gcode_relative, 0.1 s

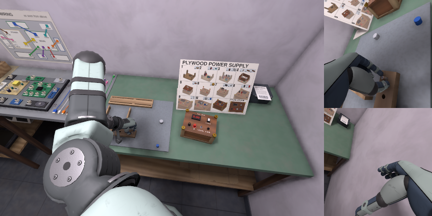R 332 -452 550, 0 0 -100, 100 0 0, 81, tips 13 -10 103, 18 89 104, 3 90 105, -11 90 102. L 292 449 40, 0 0 -100, -100 7 0, 7, tips 13 -25 105, 13 -53 106, 6 -37 63, -8 -33 56. Base. Head 43 52. Camera 107 53 765, 45 42 -79, 69 -73 0

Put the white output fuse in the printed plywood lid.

T2 G91 G1 X0.0 Y0.0 Z0.0 A0.0 B0.0 C0.0 S6.2
T2 M100 (thumb) 0.0 -2.1 0.0
T2 M100 (index) 0.0 2.2 0.0
